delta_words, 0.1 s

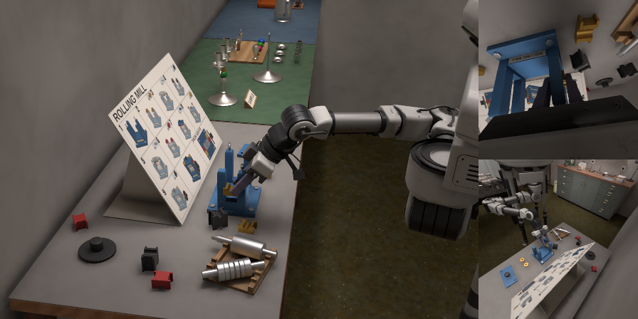R 4 707 1129, -59 80 9, -15 0 -99, 28. Base. Camera 788, 1 49 87, 100 -1 0

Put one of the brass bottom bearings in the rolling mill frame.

R down 18 close 28 B500500500
